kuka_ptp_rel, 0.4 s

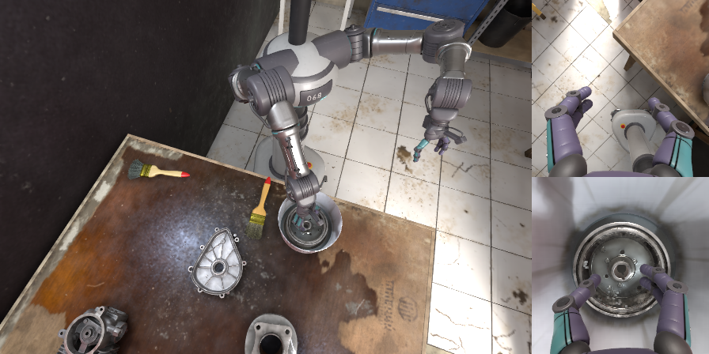R joints 137 3 0 93 3 -25 76, 426 -187 64, 31 5 -95, 17 -99 0, 40, tips 0 -26 96, 8 25 97, -8 25 97. L joints 119 36 79 86 98 82 -46, 431 149 193, 38 -4 -93, -8 -100 0, 59, tips 0 35 96, 8 -35 97, -8 -34 97. Torso joints 174. Camera 556 -371 796, -38 17 -91, 44 90 -1

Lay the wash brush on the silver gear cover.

R: PTP_REL {A1 10.78, A2 -0.06, A3 -1.48, A4 -0.61, A5 -1.75, A6 -11.04, A7 5.39}
R: GRIP(50.8)
R: SET_thumb({thumb_x 0.0, thumb_y -7.0, thumb_z -0.1})
R: SET_index({index_x 0.0, index_y 6.5, index_z 0.0})
R: SET_middle({middle_x 0.0, middle_y 6.0, middle_z 0.0})
L: GRIP(58.9)
